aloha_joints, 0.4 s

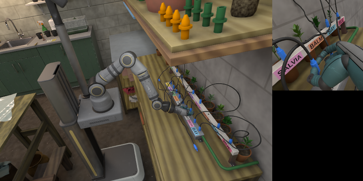R joints -1 50 -26 111 0 -46 94, 596 -188 69, 86 26 -44, 29 -96 0, 3, tips 16 27 90, 17 48 92, 6 37 53. Torso joints 575. Base. Camera 238 -866 814, 5 80 -60, 98 -16 -13
[-0.023, 0.879, -0.447, 1.929, -0.004, -0.808, 1.647, 0.04, 0.016, 0.027, 0.090, 0.017, 0.048, 0.092, 0.006, 0.037, 0.053, 0.575, 0.000, 0.000, 0.000]

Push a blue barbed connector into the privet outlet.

[-0.022, 0.958, -0.452, 1.897, 0.010, -0.875, 1.666, 0.00, 0.017, 0.037, 0.086, 0.017, 0.040, 0.087, 0.006, 0.037, 0.053, 0.574, 0.000, 0.000, 0.000]
